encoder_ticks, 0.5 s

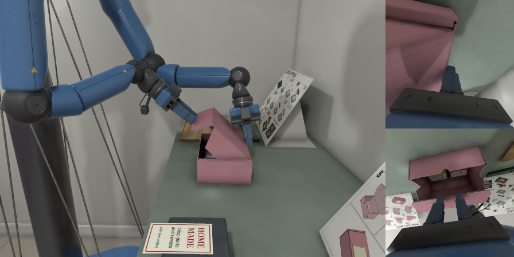R joints -55 -14 118 -41 -75 57, 403 -1 168, 76 -1 -65, 2 100 0, 30. L joints -14 22 68 20 -77 -81, 591 14 76, 15 -38 -91, 99 -1 17, 0. Torso joints 819. Base. Camera 464 -836 401, -7 95 -31, 100 7 -1
1422,1889,3389,1583,1197,2691,30,1890,2304,2826,2272,1173,1129,0,819,0,0,2048

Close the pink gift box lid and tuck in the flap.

1495,1931,3281,1682,1234,2645,30,1870,2191,2955,2238,1341,1088,0,819,0,0,2048
